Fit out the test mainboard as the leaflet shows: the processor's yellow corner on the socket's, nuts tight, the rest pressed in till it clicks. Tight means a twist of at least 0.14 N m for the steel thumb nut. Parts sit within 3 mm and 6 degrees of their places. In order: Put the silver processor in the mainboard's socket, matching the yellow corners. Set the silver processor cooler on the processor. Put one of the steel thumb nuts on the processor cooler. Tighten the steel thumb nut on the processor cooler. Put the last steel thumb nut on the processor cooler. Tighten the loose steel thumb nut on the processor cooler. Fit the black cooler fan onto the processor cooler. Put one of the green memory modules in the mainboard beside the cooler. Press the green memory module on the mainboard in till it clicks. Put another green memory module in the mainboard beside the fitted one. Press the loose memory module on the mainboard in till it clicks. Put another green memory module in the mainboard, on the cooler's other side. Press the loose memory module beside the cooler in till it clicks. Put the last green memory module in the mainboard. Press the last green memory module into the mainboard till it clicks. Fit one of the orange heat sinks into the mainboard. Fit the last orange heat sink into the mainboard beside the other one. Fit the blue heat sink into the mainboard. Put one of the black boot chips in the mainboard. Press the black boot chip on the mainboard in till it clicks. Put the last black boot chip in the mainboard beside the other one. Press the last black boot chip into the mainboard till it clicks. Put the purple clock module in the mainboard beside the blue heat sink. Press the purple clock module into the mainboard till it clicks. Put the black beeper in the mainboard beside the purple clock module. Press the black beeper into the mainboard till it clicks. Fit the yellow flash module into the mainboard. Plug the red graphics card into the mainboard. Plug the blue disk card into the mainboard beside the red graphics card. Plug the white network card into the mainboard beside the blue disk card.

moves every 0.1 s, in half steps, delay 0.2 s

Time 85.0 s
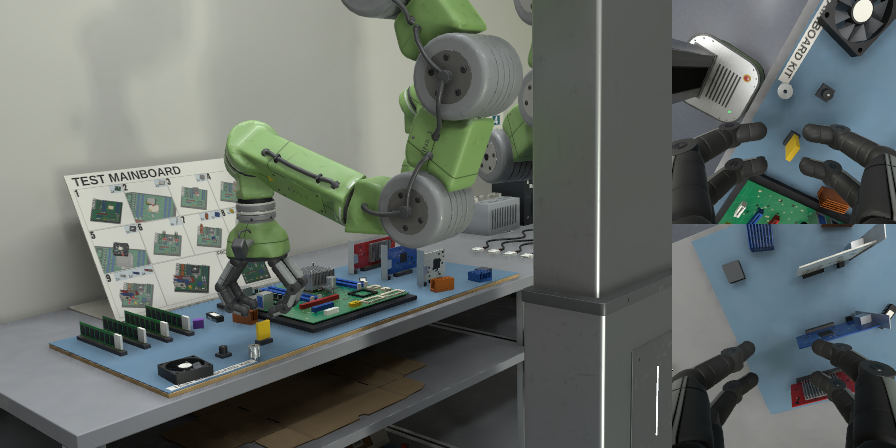C509 R546570676500600500412500452056t519464646i518536647m482536647r482464647e578531610 L469584549501600501402500520030t518523630i518477630m482477631r482523630e530537503

L496530490499484501500
L500518497
L500508497
L501502499
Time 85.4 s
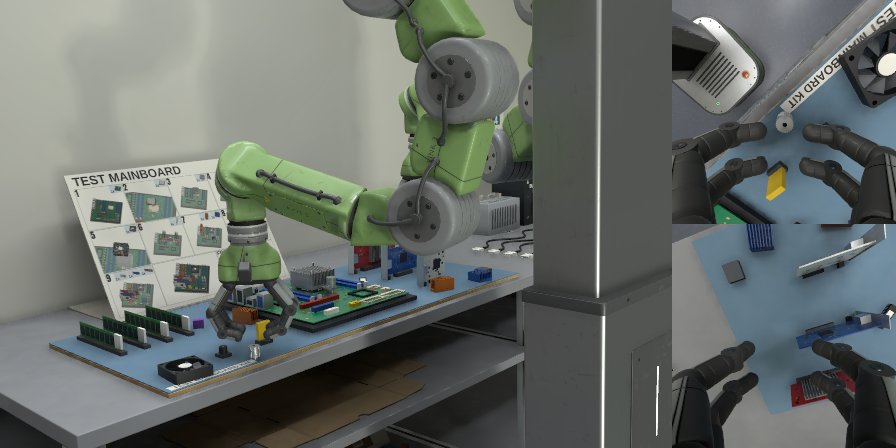C509 R546570676500600500412500452056t519464646i518536647m482536647r482464647e578531610 L467591544500600500400500500030t518523630i518477630m482477631r482523630e532540503

hold
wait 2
L500508500
L500516500
L500520500
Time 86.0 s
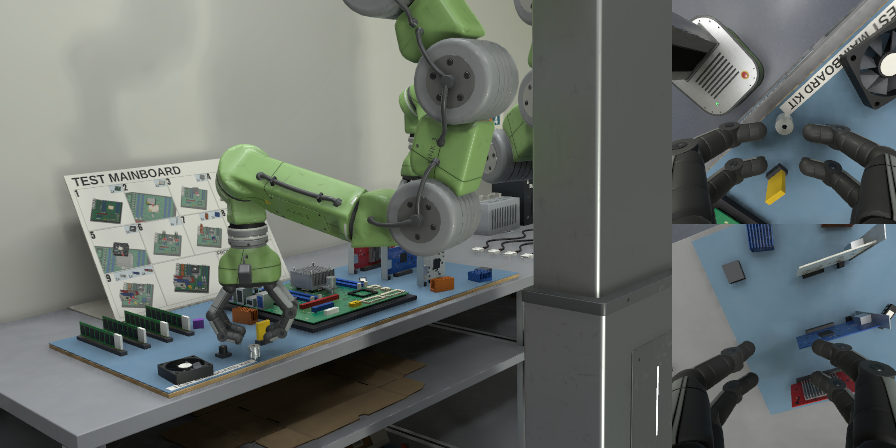C509 R546570676500600500412500452056t519464646i518536647m482536647r482464647e578531610 L467592544500600500400500500030t518523630i518477630m482477631r482523630e532540503

L501516499
L501512499
hold
L500502497
